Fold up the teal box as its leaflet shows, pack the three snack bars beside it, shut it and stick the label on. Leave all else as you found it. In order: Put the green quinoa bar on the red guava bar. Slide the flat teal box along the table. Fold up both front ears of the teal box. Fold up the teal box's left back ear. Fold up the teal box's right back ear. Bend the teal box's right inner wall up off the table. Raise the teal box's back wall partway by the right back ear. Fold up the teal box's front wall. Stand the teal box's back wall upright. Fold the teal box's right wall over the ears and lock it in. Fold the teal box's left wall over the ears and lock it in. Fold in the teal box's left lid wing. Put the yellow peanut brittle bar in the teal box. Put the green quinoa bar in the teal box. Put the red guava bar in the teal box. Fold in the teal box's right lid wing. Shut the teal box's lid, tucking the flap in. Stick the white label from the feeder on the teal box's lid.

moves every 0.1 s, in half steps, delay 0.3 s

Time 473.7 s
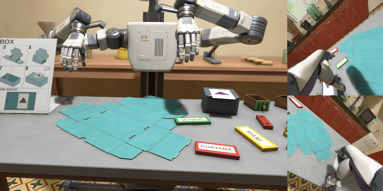C519 R432535450500600500494500400096t515488623i521606624m504606625r487607622l472604602e374518524 L534521426500600500506500600096t515512623i521394624m504394625r487393622l472396602e614498463

hold
B500505495
B500518482
B500531469
B499536465
B498530471
B499515485
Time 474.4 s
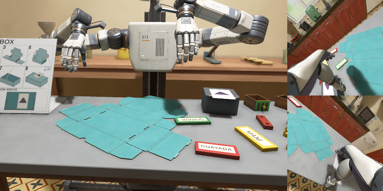C519 R433536453500600500491500400096t515488623i521606624m504606625r487607622l472604602e376518527 L533521425500600500509500600096t515512623i521394624m504394625r487393622l472396602e615498461

B500505489
B499504478
B499510461
B499515448
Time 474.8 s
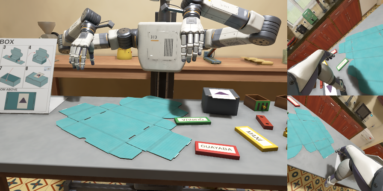C519 R438535459499600500484500401096t515488623i521606624m504606625r487607622l472604602e387518538 L537521423499600500517500599096t515512623i521394624m504394625r487393622l472396602e620498452

B496519439
B495519435
B496518437
B495516444
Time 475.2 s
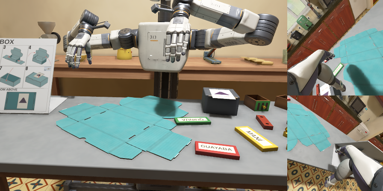C519 R431535471500600500471500404096t515488623i521606624m504606625r487607622l472604602e390518553 L524521423500600500529500596096t515512623i521394624m504394625r487393622l472396602e612498443

B495512457
B497508472
B498503488
hold
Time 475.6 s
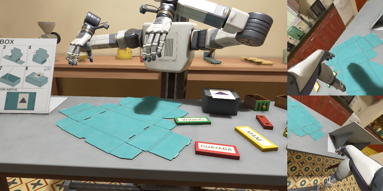C519 R425535491500600500454500411096t515488623i521606624m504606625r487607622l472604602e401518580 L508521427500600500546500589096t515512623i521394624m504394625r487393622l472396602e598498430

hold
hold
hold
hold
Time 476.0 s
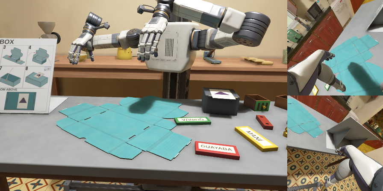C519 R424535495500600500451500413096t515488623i521606624m504606625r487607622l472604602e404518587 L505521429500600500549500587096t515512623i521394624m504394625r487393622l472396602e594498427

hold
hold
L528528477500488500500t500495501i500505501m500506500r500506500l500504502
L557556452500474500500t500489501i500512501m500512500r500512500l500509505
L575574439500466500500t500488501i500514501m500512500r500512500l500508504
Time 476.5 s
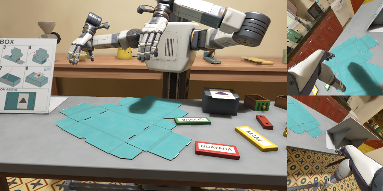C519 R424535495500600500451500413096t515488623i521606624m504606625r487607622l472604602e404518587 L505521428500600500549500587096t515512623i521394624m504394625r487393622l472396602e594498427

L574572440500468500500t500487500i500512500m500512500r500512500l501506503
L572572442500468500500t500495500i500501500m500502500r500506500l501505502
L569570442500468500500t500488500i500505500m500504500r500507500l500507503e560526518
L571572440500466500500t500495500m500505500l500502501
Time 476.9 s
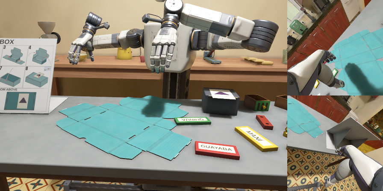C519 R425535495500600500451500413096t515488623i521606624m504606625r487607622l472604602e404518587 L516532419500600500533500594079t515501624i521408626m504405625r488405622l472404606e602503428

L572572439499466499500i500504500m500505500r500504500l500504501
L574574440499468499500t500498500m500501500
L567566445500470500500t501483499i500508500m500504500
L543542466500480500500t499500500i500499500m500501500
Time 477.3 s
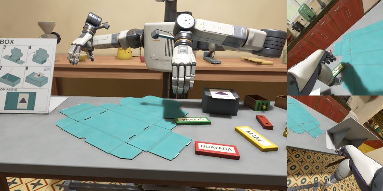C519 R424535495500600500451500413096t515488623i521606624m504606625r487607622l472604602e404519587 L531547407500600500510500599063t515491624i521413626m504412625r488413622l472409609e615510431

L517516485t500505500i500500499m500502500
Li500497500
Lt500505500
L499500501
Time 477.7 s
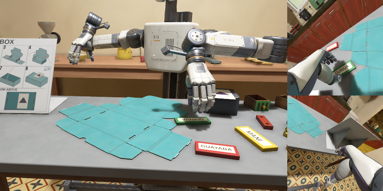C519 R425535495500600500451500413096t515488623i521606624m504606625r487607622l472604602e404519587 L542558398500600500493500600054t515484624i521416626m504415625r488414622l472412609e623515435

hold
hold
L499520501
L499538501
L500550500
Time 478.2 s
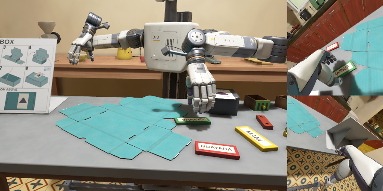C519 R425535495500600500451500413096t515488623i521606624m504606625r487607622l472604602e404519587 L542558398500600500493500600062t515492625i521415626m504415625r488414622l472412609e623515435

L499546499e497508500
L499532499e500504500
hold
hold
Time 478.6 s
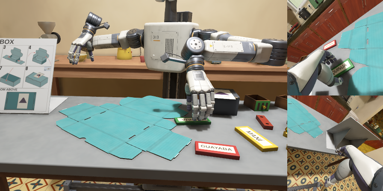C519 R425535495500600500451500413096t515488623i521606624m504606625r487607622l472604602e404519587 L542565398500600500493500600062t515492625i521415626m504415625r488414622l472412609e623517435

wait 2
Lt500495500i500504500m500505500r500505500l500505500
hold
Li500504500m500505500r500505500l500505500
Lt500496500i500504500m500505500r500505500l500505500
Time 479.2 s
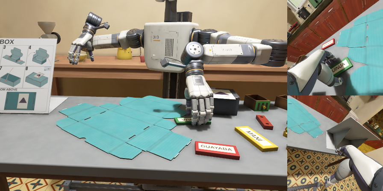C519 R425535495500600500451500413096t515488623i521606624m504606625r487607622l472604602e404519587 L541568398500600500493500600062t515492625i521415626m504415625r488414622l472412609e623518435

Lt500496500i500505500m500505500r500505500l500505500
Lt500496500i500505500m500505500r500505500l500505500
Lt500496500i500505500m500505500r500505500l500505500
Lt500496500i500506500m500505500r500505500l500505500
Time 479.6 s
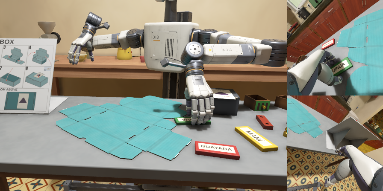C519 R425535495500600500451500413096t515488623i521606624m504606625r487607622l472604602e404519587 L541568398500600500493500600050t515486625i521420626m504422625r488421622l473420609e623518435

Lt500496500i500506500m500505500r500505500l500505500
Lt500495500i500506500m500505500r500505500l500505500
Lt500495500i500506500m500505500r500505500l500505500
Lt499500500i500507500m500502500r500505500l500505500
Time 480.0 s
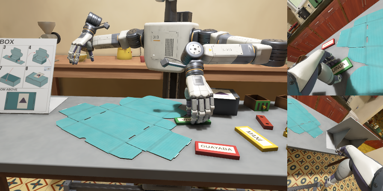C519 R425535495500600500451500413096t515488623i521606624m504606625r487607622l472604602e404519587 L541568398500600500493500600041t515482625i521426626m504427625r488427622l472425609e623518435

Lt500496499i500503499m500501499r500505500l500505500
Lt500492498i500503498m500501499
Lt501490498m500501499
Li500505499m500503500r500503500l500502500
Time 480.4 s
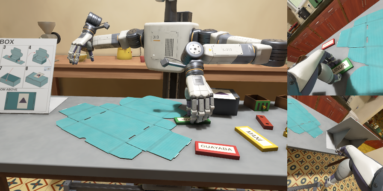C519 R425535495500600500451500413096t515488623i521606624m504606625r487607622l472604602e404519587 L541568398500600500493500600033t515480625i521431626m504431626r488433622l472431609e623518435

hold
hold
Lm500503499
L500498500t500494499i500503499
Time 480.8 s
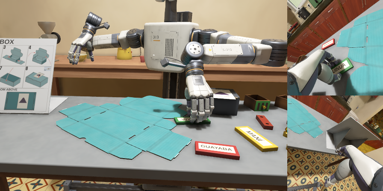C519 R425535495500600500451500413096t515488623i521606624m504606625r487607622l472604602e404519587 L541568398500600500493500600030t515477624i521432625m504431625r488436622l472435609e623518435

L501476496t500493499
L502452486500502500500t500492498i500504499m500502499
L505454455500508500500t501491498m500503499
L508474422500516500500t501490498i500505499
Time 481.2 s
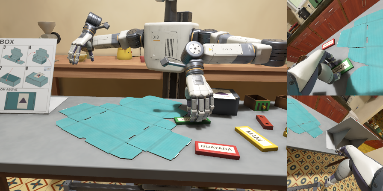C519 R425535495500600500451500413096t515488623i521606624m504606625r487607622l472604602e404519587 L541567398500600500493500600025t515474624i521435625m504433625r488438622l472436609e623518435

L512492398500520500500t501489498m500504499
L516498388500522500500i500506499
L516500385500522500500e487496493
L513500388499522501500e476498488
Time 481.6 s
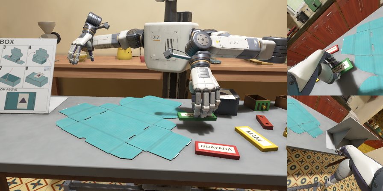C519 R424535495500600500451500413096t515488623i521606624m504606625r487607622l472604602e404519587 L542560387500600500501500600025t515473624i521435625m504432625r488438622l472436609e623515435

L510504399497520500500e471500487
L509512421497516500500e474506489
L507524452497510500500e486506495
L504530479
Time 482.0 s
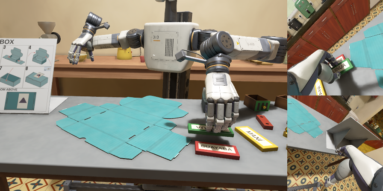C519 R425535495500600500451500413096t515488623i521606624m504606625r487607622l472604602e404519587 L545560364500600501516499599025t515473624i521435625m504432626r488438622l472436609e620515434

L500522494
L500508500500500500500
hold
hold
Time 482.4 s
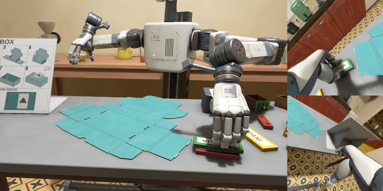C519 R425535495500600500451500413096t515488623i521606624m504606625r487607622l472604602e404518587 L547564355500600500522500598025t515473624i521435625m504432625r488438622l472436609e616516432

Li499505498r500499500
Lt501496498i499499499m500499499r500494501l500495501
Lt501509500i500488500m500490500r500488501l499484501
L500504500t500517500i500481500m500488500r500478500l500481500
Lt500519501i500480501m500485500l500483499
Lt500515500i500489500r500488499l501490499
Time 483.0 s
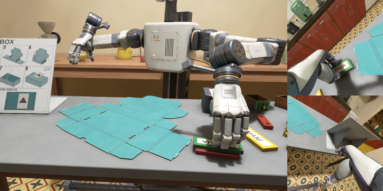C519 R425535495500600500451500413096t515488623i521606624m504606625r487607622l472604602e404518587 L547564355500600500522500598025t515473624i521435625m504432625r488437622l472435610e617516432

Lt500506500
Lt500501500m500498500
hold
hold
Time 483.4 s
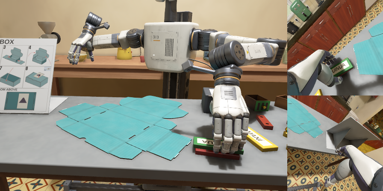C519 R424535495500600500451500413096t515488623i521606624m504606625r487607622l472604602e404518587 L547565355500600500522500598060t515491624i521415625m504417625r488416622l472414610e616517432

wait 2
L500494500
L497470500
L491446497499502501500
L464446494494510500500
L437462487490520502500
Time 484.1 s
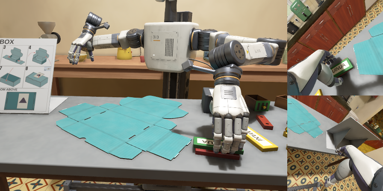C519 R425535495500600500451500413096t515488623i521606624m504606625r487607622l472604602e404518587 L547565355500600500522500598062t515492624i521414625m504415625r488414622l472412609e616516432

L413482484487528502500
L403492480484530502500
L398496480482532502500
L399496481482532502500e432504485
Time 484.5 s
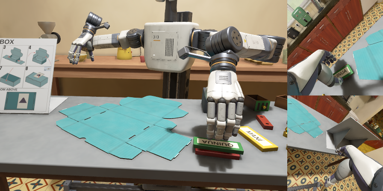C519 R425535495500600500451500413096t515488623i521606624m504606625r487607622l472604602e404518587 L540555354499600496529504596062t515492624i521414625m504415625r488414622l472412609e612514431

L400496480483532503500e433500489
L400498480483532503500
L400498480483532503500
L406496482483530503500
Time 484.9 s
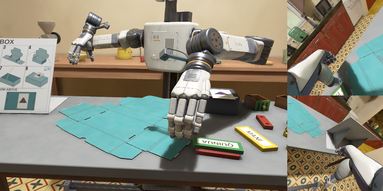C519 R425535495500600500451500413096t515488623i521606624m504606625r487607622l472604602e404518587 L520554349496599486549514586062t515492624i521414625m504415625r488414622l472412609e599515427

L442498489
L477498495496506502500
hold
hold
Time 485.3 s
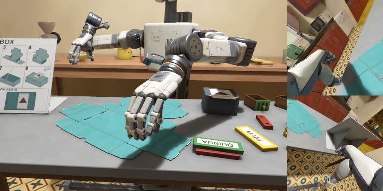C519 R424535495500600500451500413096t515488623i521606624m504606625r487607622l472604602e404519587 L497553345490596475568525569062t515492624i521414625m504415625r488414622l472412609e581517426

hold
hold
R506502497500500497500
R517504494498498490500
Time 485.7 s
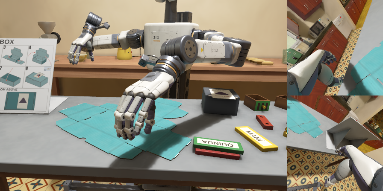C519 R425535495500600500451500413096t515488623i521606624m504606625r487607622l472604602e404519587 L496553344489596475568526568062t515492624i521414625m504415625r488414622l472412609e581517426

R528508488497496483500e500498500
R541510483495496476500e500496497
R552510480496494469500e497504494
R566510477496494460500e497506489 L500502500
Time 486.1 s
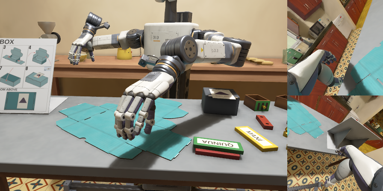C519 R427536494504600499452501412096t515488623i521606624m504606625r487607622l472604602e404519586 L496553344489596475568526568062t515492624i521414625m504415625r488414622l472412609e581517426

R576506476496494452500e498506484
R587500475497496445500e497510483
R596492478497498436500e500510483
R601482478501500429500e498510482
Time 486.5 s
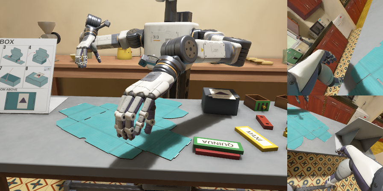C519 R437538491524597498456508411096t515488623i521606624m504606625r487607622l472604602e404520584 L496553344489596474568526568062t515492624i521414625m504415625r488414622l472412609e581517426

R604470478505504422500e497510480
R603458476509506415500e498510476
R593444475516510408500e499512475
R583430471522512402500e499512472
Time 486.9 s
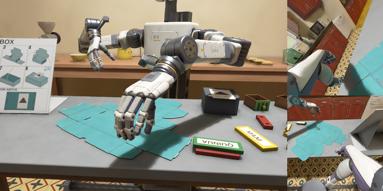C519 R458536486562578497465525410096t515488623i521606624m504606625r487607622l472604602e403522581 L496553344489596474568526568062t515492624i521414625m504415625r488414622l472412609e581516426

R566422466530516399500e498512473
R546418458539520396500e499512472
R524420446547522393500e501512467
R501426432554524391500e499512469
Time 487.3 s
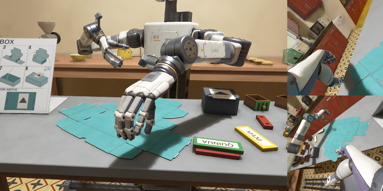C519 R481520480598518497488554417096t515488623i521606624m504606625r487607622l472604602e403525573 L496553344489596475568526568062t515492624i521414625m504415625r488414622l472412609e581517426

R477432417562528385500e501510465
R452438402569532381500e503506456
R437448395572530381500
R430460400571526382500
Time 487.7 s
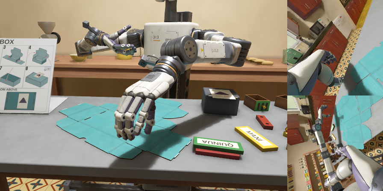C519 R485503469588456480522574436096t515488623i521606624m504606625r487607622l472604602e403526568 L496553344489596475568526568062t515492624i521414625m504415625r488414622l472412609e581517426

R430474408568524385500
R433488420564522387500
R442504431560520388500e506490450
R450518439558520387500e507484449
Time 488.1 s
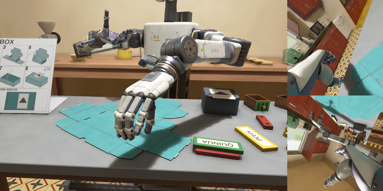C519 R471491447525428435571559462096t515488623i521606624m504606625r487607622l472604602e404528558 L496553344489596475568526568062t515492624i521414625m504415625r488414622l472412609e581517426

R461528449554520391500e507484452
R472540460553522395500e510486452
R482548469550524398500e510486454
R494552480547524404500e513482454
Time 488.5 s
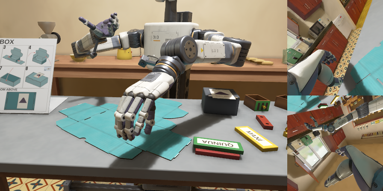C519 R456493431468468411593506465096t515488623i521606624m504606625r487607622l472604602e405525548 L496553344489596475568526568062t515492624i521414625m504415625r488414622l472412609e581517426

R503552489543526411500e512482459
R510552498542530418500e512484462
R514550505541532425500e512482464
R516550512541534434500e513482463
